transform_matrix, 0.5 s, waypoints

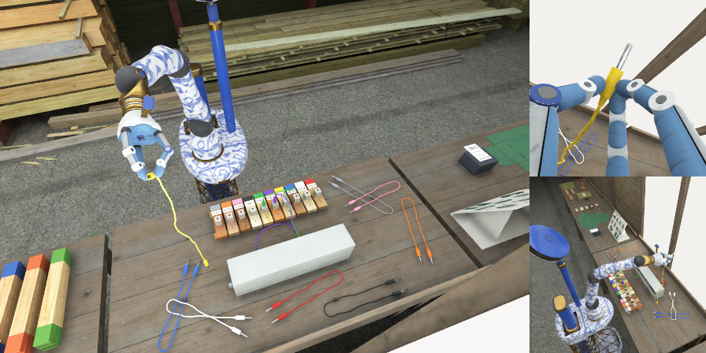R 652 -135 666, 95 -1 -30, 0 -100 2, 6, tips 0 -23 146, 7 1 148, -3 1 145. Base. Camera 1080 2 1092, -61 17 -77, 31 95 -3
matrix: 0.300 -0.002 0.954 0.652 0.022 -1.000 -0.009 -0.135 0.954 0.023 -0.299 0.666; gripper: 0.006; thumb: 0.000 -0.023 0.146; index: 0.007 0.001 0.148; middle: -0.003 0.001 0.145
base: 0.000 0.000 0.000

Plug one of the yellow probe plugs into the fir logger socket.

matrix: 0.300 -0.002 0.954 0.652 0.022 -1.000 -0.009 -0.134 0.954 0.023 -0.300 0.666; gripper: 0.011; thumb: 0.000 -0.010 0.141; index: -0.014 -0.008 0.134; middle: 0.012 -0.008 0.134
base: -0.064 0.041 0.000
